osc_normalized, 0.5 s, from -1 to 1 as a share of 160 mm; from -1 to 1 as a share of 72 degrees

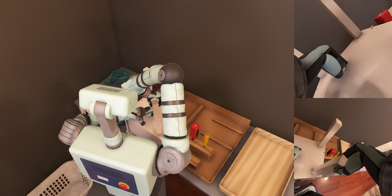R 376 -23 489, 0 0 -100, 56 -83 0, 28, tips 13 14 105, 16 54 106, 3 54 105. L 511 48 243, 36 -22 -91, -78 46 -42, 0, tips 18 -37 68, 14 -43 105, 5 -37 62. Base. Camera -427 -367 1373, 65 32 -69, 36 -93 -9

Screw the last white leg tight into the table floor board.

[0.001, 0.001, -0.004, 0.000, 0.000, 0.000, 0.16, -0.009, -0.200, 0.051, -0.010, 0.145, 0.047, -0.006, 0.079, 0.025, 0.000, 0.000, 0.000, 0.000, 0.000, 0.000, 1.00, 0.000, 0.000, 0.000, 0.000, 0.000, 0.000, 0.000, 0.000, 0.000, 0.000, 0.000, 0.000]
